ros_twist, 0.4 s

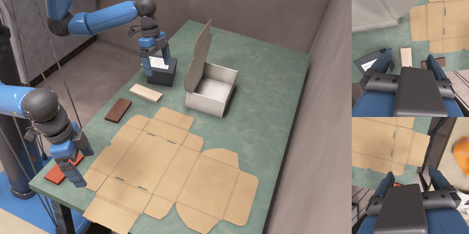R 407 -261 166, 32 11 -94, 34 -94 0, 94. L 407 261 166, 32 -12 -94, -34 -94 0, 94. Base. Camera 767 -736 888, -19 71 -67, 94 34 9

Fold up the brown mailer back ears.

right_twist: {linear: {x: 0.000, y: 0.000, z: 0.000}, angular: {x: 0.00, y: 0.00, z: 0.00}}
right_gripper: {position: 0.094}
left_twist: {linear: {x: 0.000, y: 0.000, z: 0.000}, angular: {x: 0.00, y: 0.00, z: 0.00}}
left_gripper: {position: 0.094}
cmd_vel: {linear: {x: 0.025, y: -0.009}, angular: {z: -0.055}}
